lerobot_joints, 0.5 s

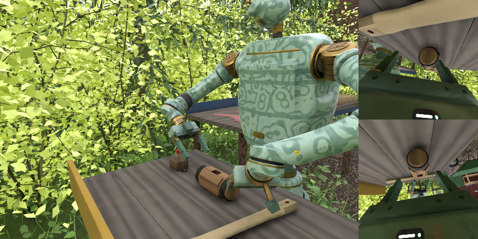R joints 51 38 -60 103 111 -74 150, 428 -44 916, -9 72 -69, -99 -12 0, 88. L joints 70 52 -90 88 146 -82 102, 407 198 872, -35 -62 -70, 86 -51 3, 96. Torso joints 345. Base. Camera 895 684 1234, -47 -86 -22, -87 49 -4
{"right_j1.pos": 50.8, "right_j2.pos": 37.5, "right_j3.pos": -59.7, "right_j4.pos": 102.6, "right_j5.pos": 110.6, "right_j6.pos": -74.1, "right_j7.pos": 150.4, "right_grip.pos": 80, "left_j1.pos": 70.4, "left_j2.pos": 52.3, "left_j3.pos": -90.0, "left_j4.pos": 87.7, "left_j5.pos": 146.3, "left_j6.pos": -81.8, "left_j7.pos": 101.9, "left_grip.pos": 88, "t1.pos": 344.7, "forward.pos": 0.0, "left.pos": 0.0, "turn_left.pos": 0.0}

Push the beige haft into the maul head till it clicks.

{"right_j1.pos": 54.3, "right_j2.pos": 36.2, "right_j3.pos": -59.9, "right_j4.pos": 100.7, "right_j5.pos": 115.4, "right_j6.pos": -77.8, "right_j7.pos": 149.5, "right_grip.pos": 80, "left_j1.pos": 73.8, "left_j2.pos": 44.6, "left_j3.pos": -92.3, "left_j4.pos": 77.1, "left_j5.pos": 151.1, "left_j6.pos": -101.9, "left_j7.pos": 94.7, "left_grip.pos": 88, "t1.pos": 344.7, "forward.pos": 0.0, "left.pos": 0.0, "turn_left.pos": 0.0}
